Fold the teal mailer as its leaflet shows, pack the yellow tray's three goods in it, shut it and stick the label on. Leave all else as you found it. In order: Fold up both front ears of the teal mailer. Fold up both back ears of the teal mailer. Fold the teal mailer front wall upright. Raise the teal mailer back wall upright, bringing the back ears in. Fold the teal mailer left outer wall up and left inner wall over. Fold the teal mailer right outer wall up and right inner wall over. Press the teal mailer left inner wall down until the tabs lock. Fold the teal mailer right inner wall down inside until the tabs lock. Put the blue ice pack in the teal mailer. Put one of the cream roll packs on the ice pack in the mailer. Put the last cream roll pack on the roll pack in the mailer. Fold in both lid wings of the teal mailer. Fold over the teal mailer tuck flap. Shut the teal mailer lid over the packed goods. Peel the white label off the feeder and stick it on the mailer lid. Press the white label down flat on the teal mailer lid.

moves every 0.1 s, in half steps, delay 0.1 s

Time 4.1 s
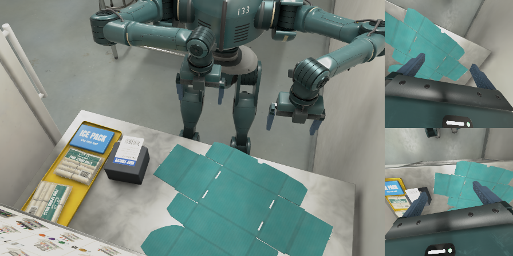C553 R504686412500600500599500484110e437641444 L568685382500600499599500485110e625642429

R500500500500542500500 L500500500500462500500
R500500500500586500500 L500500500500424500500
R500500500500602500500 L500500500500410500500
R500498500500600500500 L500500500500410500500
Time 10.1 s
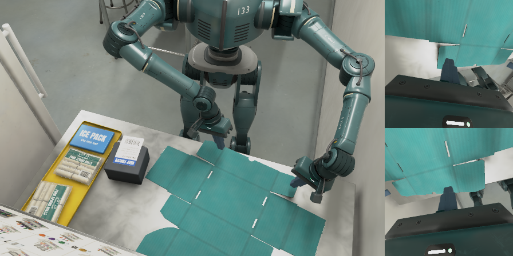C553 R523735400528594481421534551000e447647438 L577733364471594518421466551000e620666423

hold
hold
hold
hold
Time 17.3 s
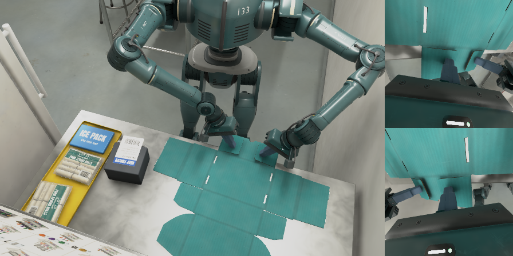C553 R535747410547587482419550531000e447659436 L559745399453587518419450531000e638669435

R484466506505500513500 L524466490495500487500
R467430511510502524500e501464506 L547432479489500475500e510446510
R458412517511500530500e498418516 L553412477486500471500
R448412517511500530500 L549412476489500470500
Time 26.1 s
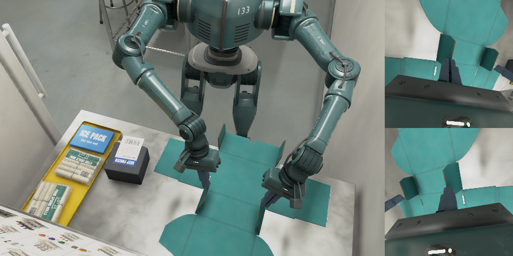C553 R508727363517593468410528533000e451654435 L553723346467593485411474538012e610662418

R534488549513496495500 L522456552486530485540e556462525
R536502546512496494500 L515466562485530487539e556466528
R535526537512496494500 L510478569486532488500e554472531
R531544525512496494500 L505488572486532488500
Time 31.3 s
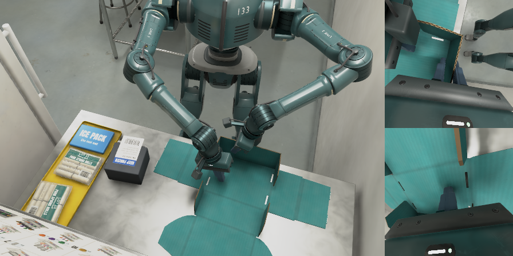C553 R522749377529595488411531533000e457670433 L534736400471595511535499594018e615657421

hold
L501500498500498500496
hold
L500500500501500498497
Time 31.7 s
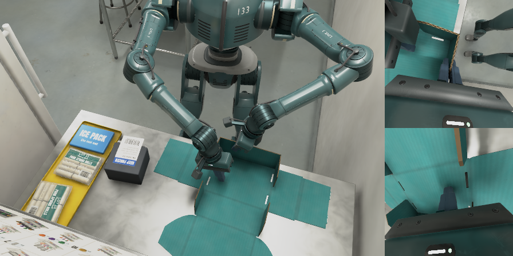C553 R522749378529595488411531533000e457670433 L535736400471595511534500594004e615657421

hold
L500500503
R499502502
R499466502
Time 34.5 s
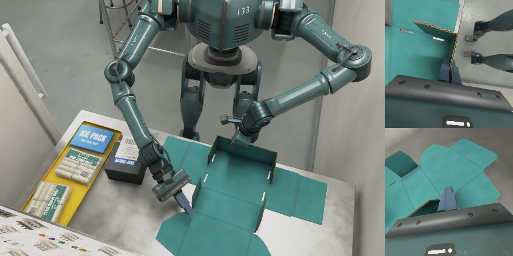C553 R495740343554557438425500434000e437689444 L532736402471595511535500594002e614656420

hold
hold
hold
R511494513498498499500
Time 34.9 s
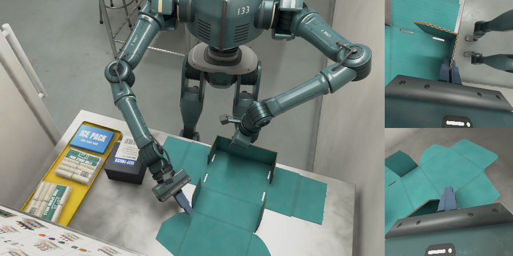C553 R495740343554557438425500434000e437688444 L532736402471595511535500594002e613656420

R519490526496494495500
R517482527491488491500
R513474526486484488500
R515470530484480484500
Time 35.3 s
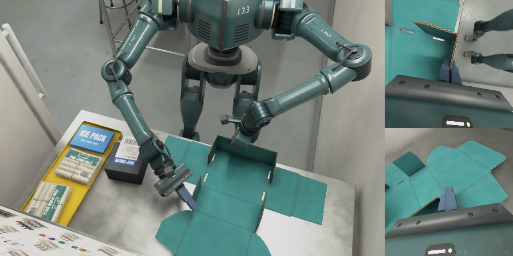C553 R499735348562550439430500429000e433691448 L532736403471595512536499593002e613656420

R516468533484476481500 L498500499500500500500
R518470537485476480500
R520472541485476477500 L498500496
R519476546485474477500
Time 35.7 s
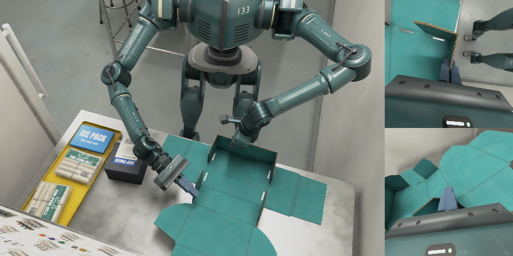C553 R502729356577532445442500418000e431701454 L532736403472595512536499593002e613656420

R521482547486474478500
R522488548490474483500
R522496548494476488500
R519504546499480494500
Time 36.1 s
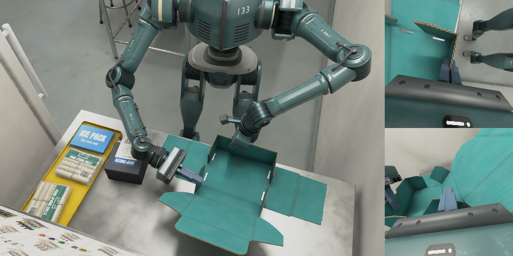C553 R505724365589518458457499410000e432708459 L532736403472595512536499593002e613656420

R519508543501484498500
R515512538502490501500
R514516532
R510518527
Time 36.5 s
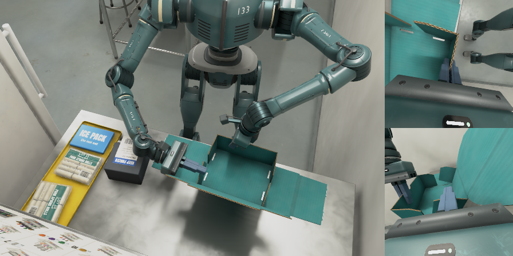C553 R509725373592517464464499407000e430710461 L532736403472595512536499593002e613656420

R510518524
R510518524
R510518524504498501500
R508514520511498498500
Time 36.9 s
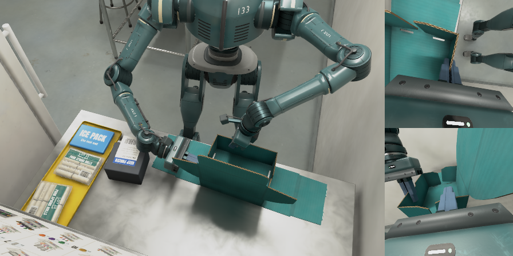C553 R511726378592517465464500407000e428711465 L532736403472595512536499593002e613656420

R507510517518500496515
R507506517
R507504517506500499527
R506504516
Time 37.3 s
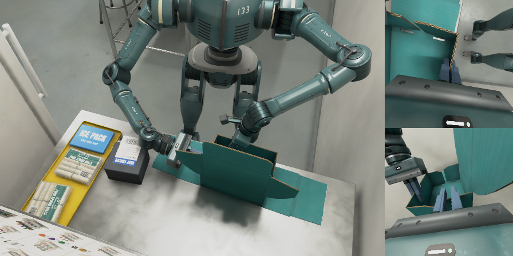C553 R512726382592517466464508407021e427711466 L532736403472595512536499593002e613656420

R506506516502498501524
R506506516
R506506516502500501521
R507506517
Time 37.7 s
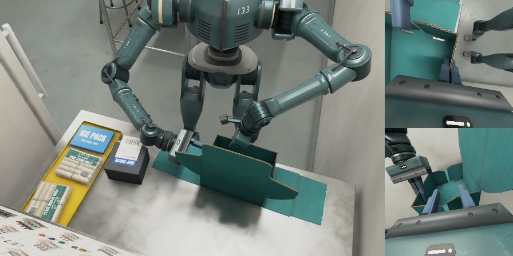C553 R513726385593517466465508407054e425711468 L532736403472595512536499593002e613656420

R506506516502500501521
R506506516499500502500e491498506
R507508515496500502521e493500507
R505512511492500504500e498504506
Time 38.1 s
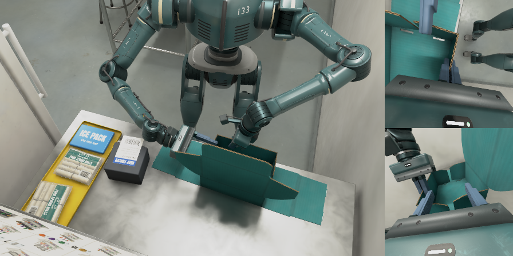C553 R515725388592517465464505407084e423711470 L532736403472595512536499593002e613656420

R502516504491500506500e503506507
R498516499e503506502
R498516496500498500500e503504500
Re503502500
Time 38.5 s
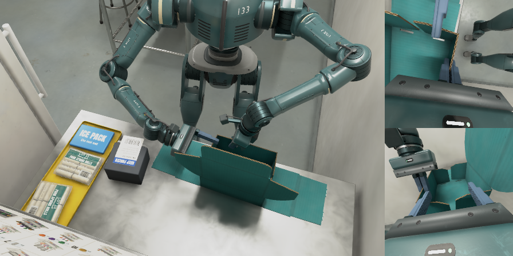C553 R515726389592516465465498406089e423712470 L532736403471595512536499593002e613656420

R498514499504500501493
hold
hold
R498512499
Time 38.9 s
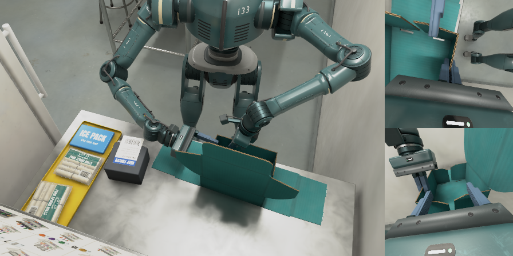C553 R515726389592516465465498406082e424712470 L532736403471595512536499593002e613656420

hold
hold
R498514499
R498514499504500501496
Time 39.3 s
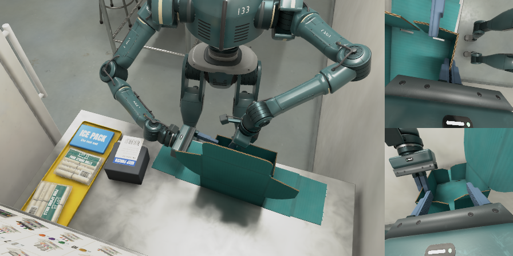C553 R515726389592516465465498406082e424712470 L532736403471595512536499593002e613656420

R500516500
R500514503504500501495 L500500497500498500513
R499514504
R499512504 L500496497
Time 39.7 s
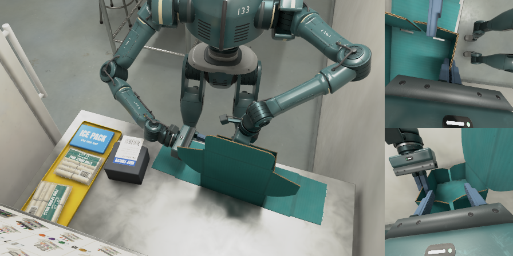C553 R515727389592516465465499406073e424712471 L532736402471595511535500594011e613656420

R500512503 L500478500
R500512503503500502500 L500456500
L500444500
L504444498500498500494
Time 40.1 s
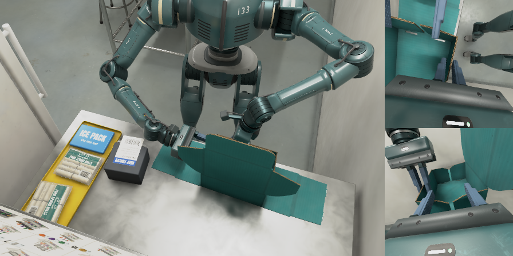C553 R515727389592516465465499407073e423712471 L532728403471595511535500594015e615652421

L521440491500486500500
L541440480500470500494
L558450470500464503497e555476537
L564464465500464503500e552482537
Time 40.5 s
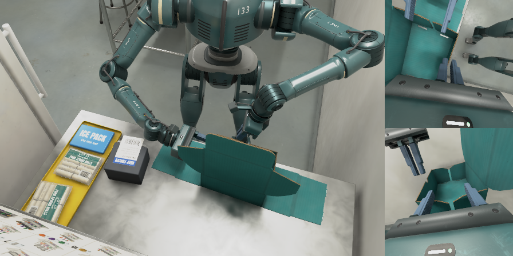C553 R515727389592516465465499407073e423712471 L540715399469595505517500598005e623647427

L569476458499462502497
L570486454499462502500
L574492452499462502500
L572496451499464502500
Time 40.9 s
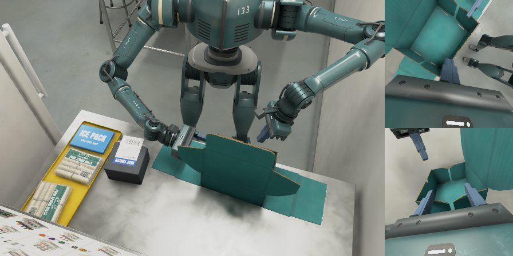C553 R515727389592516465465500406073e423712471 L556711389466594495489501599000e634646435

L572498451499464502500
L572502451499464502500
L571504452499462502500e523502523
L571508452499462502500
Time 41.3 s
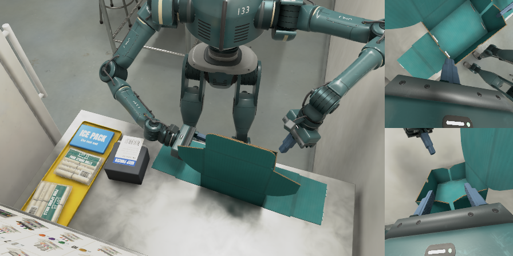C553 R515727389592516465465500406073e423712471 L572711379467593485461501592000e641648441

L569512451499464502500
L572518451499464502500
L569526451499462502500
L566534452499462502500
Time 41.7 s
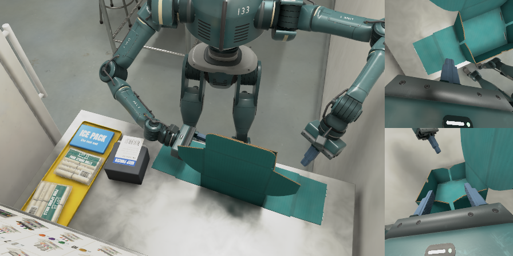C553 R515727389592516465465500406073e423712471 L587714368471593476437501578000e644651443

L562542454499462502500
L559546456499462502500
L553552457497464500500
L552558458497464500500
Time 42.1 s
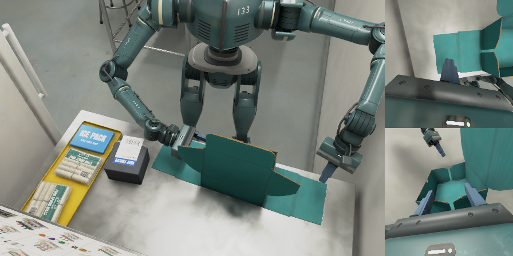C553 R515727389592516465465500406073e423712471 L600724358478592468418500557000e643655442

L551560460499464502500
L546556464499466502500
L527534475499478502500
L509510491
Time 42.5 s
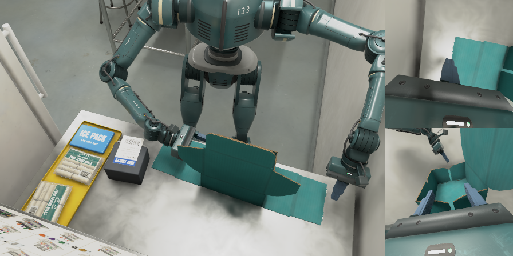C553 R515727389592516465465500406073e423712471 L610735351484592463407499536000e640659438

hold
hold
hold
hold
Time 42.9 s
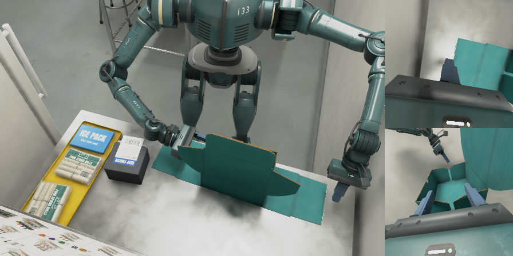C553 R515727389592516465465500406073e423712471 L610735351485591463407499536000e640659438

hold
L498500499
hold
hold
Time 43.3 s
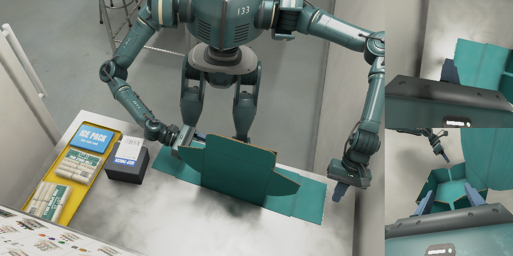C553 R515727389592516465465500406073e423712471 L610735351485591463407499536000e640659438

hold
L498538499
L497570500
L499560502
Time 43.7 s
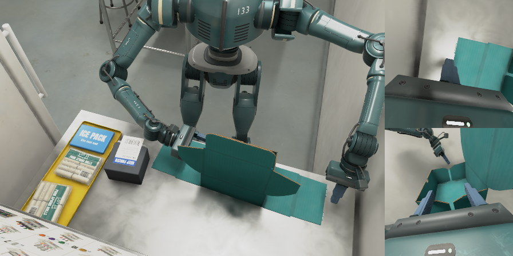C553 R515727389592516465465500407073e423712471 L609743351485592463407499536000e639662437

L500526500
L500514500
L500512500
L501508498
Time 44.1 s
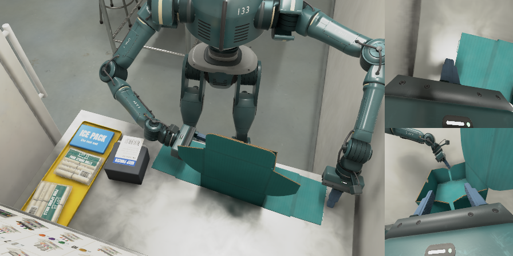C553 R515727389592516465465500407073e423712471 L609747351485591463407499536000e638664436

hold
hold
L493504500
L488502504
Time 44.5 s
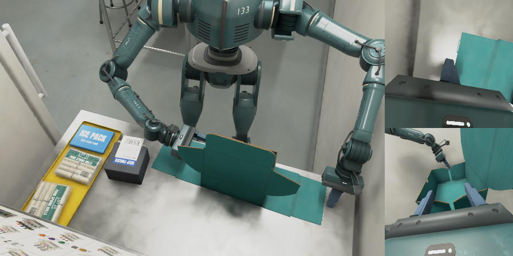C553 R515727389592516465464500407073e423712471 L609747351485591462407499536000e638664436

L484502506
L488500504
L492492501
L493482500
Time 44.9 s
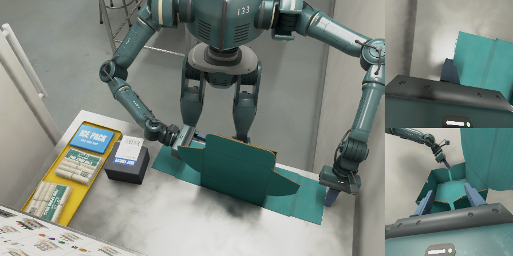C553 R515727389592516465465500406073e423712471 L607747352485591462407499536000e638663436

L493464500502500504500
L490448503503500510500
L484438506506500519500
L474440509511500525500
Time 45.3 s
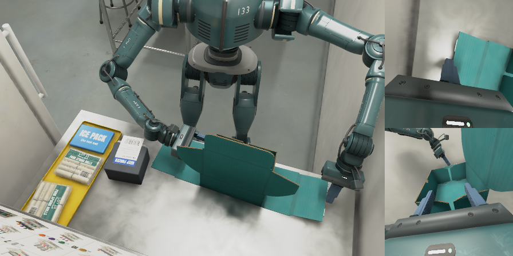C553 R515727389592516465465499406073e423712471 L605737353479591465407492536000e641661438

L466444510510500527500
L462450512510500524500
L460460515509500521500
L457476516510500524500
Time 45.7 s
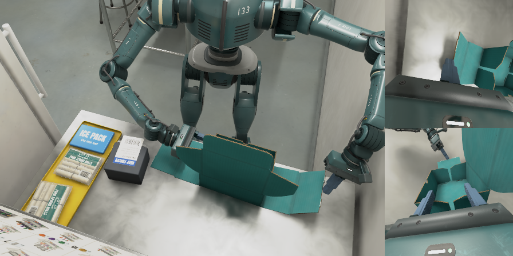C553 R515727389592516465465499406073e423712471 L598726355463588471410473534000e642660440

L460506515510500527500
L466536513510500527500
L470556511509500521500
L474568513508502513500
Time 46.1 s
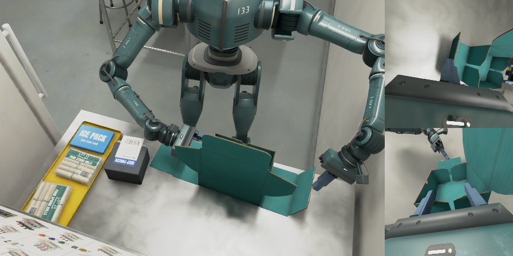C553 R515727390592516465465499406073e423712471 L591731358447582477417455531000e642665439

L484540506
R500514500
hold
hold
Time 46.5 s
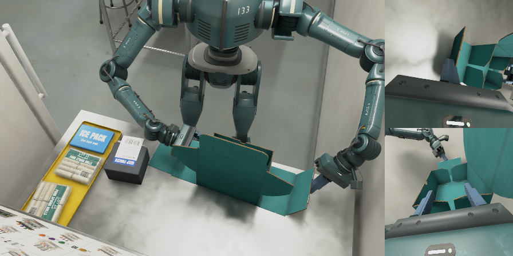C553 R515727390592516465465499406073e423712471 L590734358444580477418452531000e641667439

L498506499502504497500
L499492494502506497500
L487492498500504500500
L476500503
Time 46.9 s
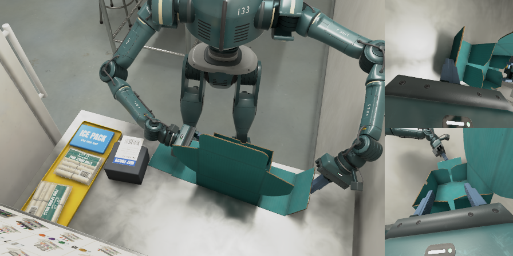C553 R515727389592516465465499406073e423712471 L589733358444580480419452533000e641667438

L474514506
L477526505
L482530504
L494510501498500499500e498494496
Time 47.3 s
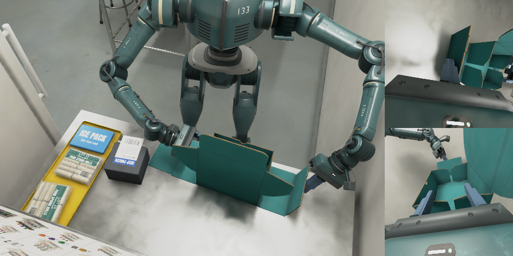C553 R515727389592516465465500406073e423712471 L585736359444580480419452533000e640668437

hold
hold
L488488504501500496500
L477476508499500492516
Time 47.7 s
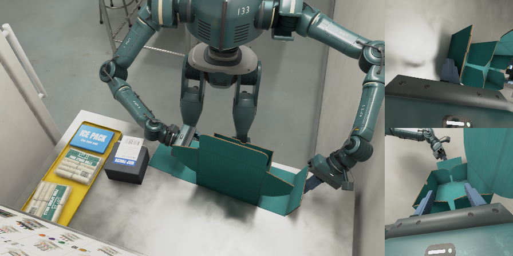C553 R515727389592516465465499406073e423712471 L584735360445581479418453533000e640666437

L476474510497500493500
L480476508498500496532
L480480508500500500500
L474484509503500507531
